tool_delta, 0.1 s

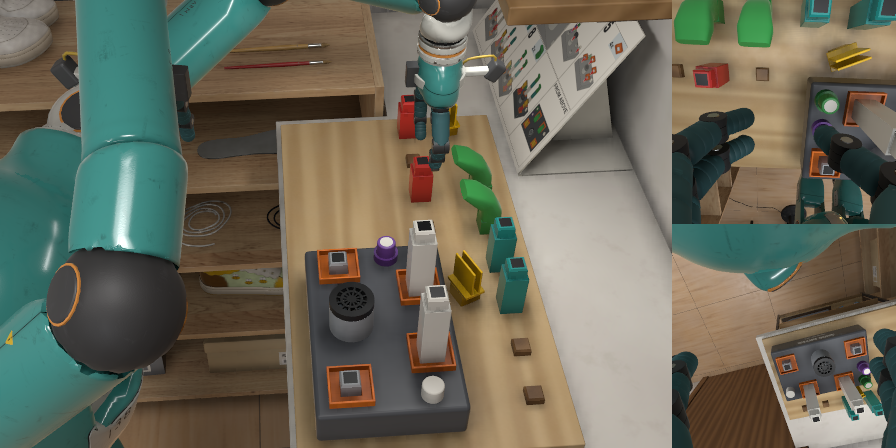R -181 629 699, 0 100 0, 14 0 99, 126, tips 0 -75 146, 12 74 147, -12 74 147. L 127 811 960, 0 100 1, 6 1 -100, 44, tips 0 31 146, 12 -30 147, -12 -30 147. Base. Camera 1030, 0 71 71, 100 0 0

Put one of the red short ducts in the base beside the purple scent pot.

R500500500 L504449517500500500501t500500500i500500500m500500500
